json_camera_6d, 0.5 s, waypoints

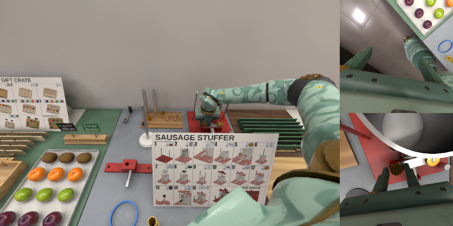R 189 58 738, 10 58 81, 100 -6 -8, 36. L -511 259 138, 0 72 70, 87 -34 35, 110. Base. Camera 625, 0 -72 -69
{"right": {"position": [0.189, 0.058, 0.738], "rotation": [-0.001, -0.812, 0.584, 0.995, -0.056, -0.077], "gripper": 0.036}, "left": {"position": [-0.511, 0.259, 0.138], "rotation": [-0.494, -0.604, 0.625, 0.869, -0.344, 0.355], "gripper": 0.110}, "base": [0.000, 0.000, 0.000]}

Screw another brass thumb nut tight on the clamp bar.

{"right": {"position": [0.189, 0.058, 0.738], "rotation": [0.311, -0.790, 0.528, 0.945, 0.201, -0.257], "gripper": 0.021}, "left": {"position": [-0.511, 0.259, 0.138], "rotation": [-0.495, -0.600, 0.629, 0.869, -0.342, 0.359], "gripper": 0.110}, "base": [0.000, 0.000, 0.000]}
